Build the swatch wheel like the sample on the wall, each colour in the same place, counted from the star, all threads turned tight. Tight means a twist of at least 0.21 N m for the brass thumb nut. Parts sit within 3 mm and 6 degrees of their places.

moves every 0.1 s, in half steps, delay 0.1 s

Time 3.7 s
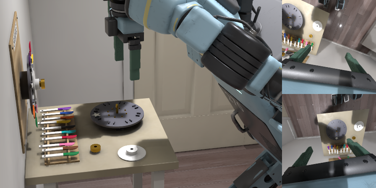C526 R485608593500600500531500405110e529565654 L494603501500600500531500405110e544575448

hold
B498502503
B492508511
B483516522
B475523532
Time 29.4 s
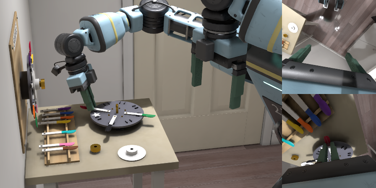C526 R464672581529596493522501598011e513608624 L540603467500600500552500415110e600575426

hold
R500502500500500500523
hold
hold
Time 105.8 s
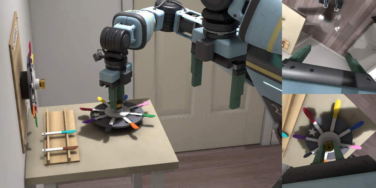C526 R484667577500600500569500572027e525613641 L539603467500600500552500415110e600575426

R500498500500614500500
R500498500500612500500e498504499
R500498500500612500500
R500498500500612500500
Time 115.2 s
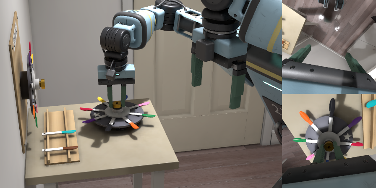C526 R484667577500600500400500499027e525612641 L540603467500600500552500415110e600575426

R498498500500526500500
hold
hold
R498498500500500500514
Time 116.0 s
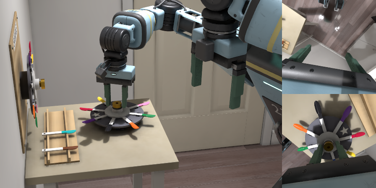C526 R483667577500600500403500525041e525613641 L539603467500600500552500415110e600575426

R502500500500474500500
R500500500500448500500
R500500500500424500500
R500500500500406500500
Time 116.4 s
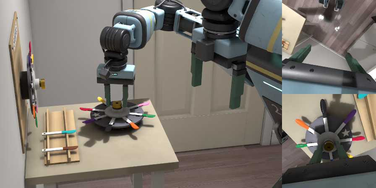C526 R484667577500600500400500499041e525612641 L539603467500600500552500415110e600575426

R500500500500398500500
R500500500500398500500
R500500500500398500500e500504502
R500500500500398500500
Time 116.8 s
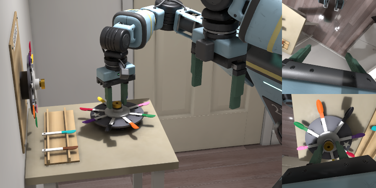C526 R484667577500600500422500438041e525612641 L539603467500600500552500415110e600575426

R500500500500398500500
R500500500500396500500
R500500500500398500500
R500500500500396500500e498508500
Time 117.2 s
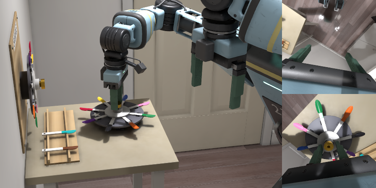C526 R484667577500600500495500400041e525612641 L540603467500600500552500415110e600575426

R500500500500396500500
R500502502500398500500
R500500500500398502500
R500500500500400500500
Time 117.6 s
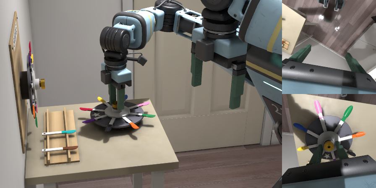C526 R484667577500600500559500419041e525614642 L539603467500600500552500415110e600575426

R500500500500414500500
R500500500500434500500
R500500500500462500500
hold
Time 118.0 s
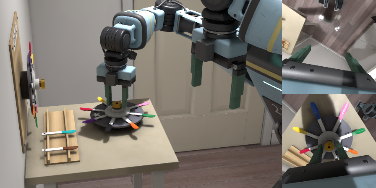C526 R484667577500600500595500470041e525613642 L539603467500600500552500415110e600575426

R500500500500498500500
R500500500500500500460
hold
hold
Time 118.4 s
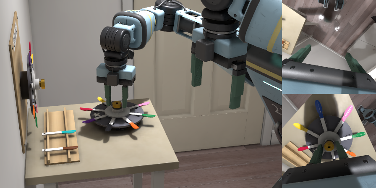C526 R484667577500600500597500475035e525613642 L539603467500600500552500415110e600575426

hold
R500500500500504500500
R500500500500524500500
R500500500500548500500
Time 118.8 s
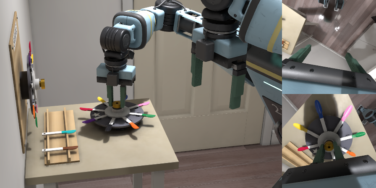C526 R484667577500600500596500472027e525613642 L540603467500600500552500415110e600575426

R498500500500572500500
R498500500500586500500
R500500500500594500500
R500500500500596500500e498506499
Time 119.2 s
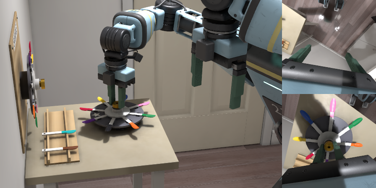C526 R484667577500600499567500426027e525613642 L540603467500600500552500415110e600575426

R500500500500596500500
R500498500500594500500
R500498500500596500500
R500498500500596500500
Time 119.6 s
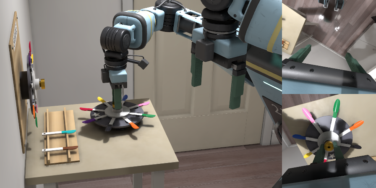C526 R484667577500600500512500401027e525613642 L539603467500600500552500415110e600575426

R500498500500596500500
R500498500500594500500
R500498500500580500500
R500498500500562500500
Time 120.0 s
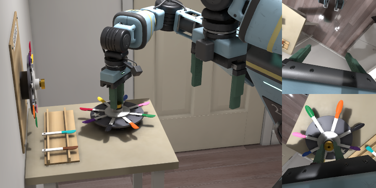C526 R484667577500600500438500421027e525613642 L539603467500600500552500415110e600575426

R500498500500538500500
hold
hold
hold
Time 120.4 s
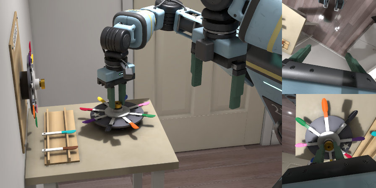C526 R484667577500600500423500436028e525612641 L539603467500600500552500415110e600575426

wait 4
R498498500500524500500
R498498500500546500500
R500498498500554500500e498504499
R500498498500550500500
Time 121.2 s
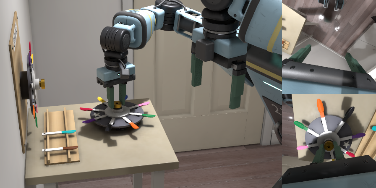C526 R484667577500600500414500449029e525612641 L540603467500600500552500415110e600575426

R500498498500532500500
hold
hold
R498498500500500500526
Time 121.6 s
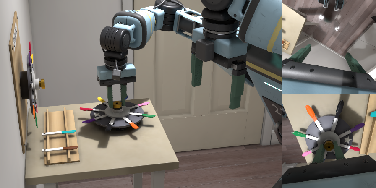C526 R484667577500600500404501471029e525613641 L539603467500600500552500415110e600575426

hold
R500500500
hold
R500498500
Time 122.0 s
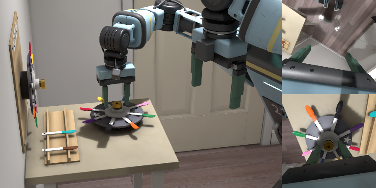C526 R483666577500600500404500471055e525613641 L539603467500600500552500415110e600575426

R500480500
R500458498
R501438498
R501422496
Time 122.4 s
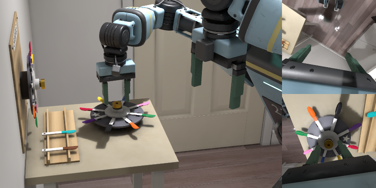C526 R483660577500600500404500471055e525610641 L539603467500600500552500415110e600575426

R502410491
R503406489
R502424491
R501448494e496484491
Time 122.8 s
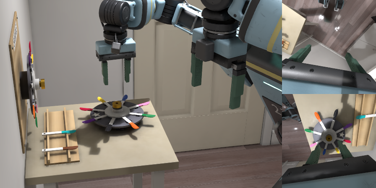C526 R484641575500600500404500471055e524603638 L540603467500600500552500415110e600575426

R501474496500500500500
hold
R500500500
hold
